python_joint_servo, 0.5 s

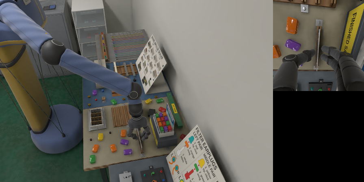R joints 75 46 -110 43 -57 15 82, 869 -713 52, 6 1 -100, 98 19 6, 15, tips 0 -20 176, 15 18 178, -15 18 178. Torso joints 920. Base. Camera 889 -1562 1188, -2 74 -67, 100 0 -3
arm.servo_j([1.310, 0.803, -1.916, 0.742, -0.998, 0.254, 1.437])
arm.gripper.move(0.015)
arm.move_thumb(0.000, -0.020, 0.176)
arm.move_index(0.015, 0.018, 0.178)
arm.move_middle(-0.015, 0.018, 0.178)
torso.move(0.920)
base.move(0.000, 0.000, 0.000)

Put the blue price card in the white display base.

arm.servo_j([1.309, 0.802, -1.916, 0.741, -0.997, 0.254, 1.437])
arm.gripper.move(0.001)
arm.move_thumb(0.000, -0.013, 0.176)
arm.move_index(0.015, 0.010, 0.178)
arm.move_middle(-0.015, 0.009, 0.178)
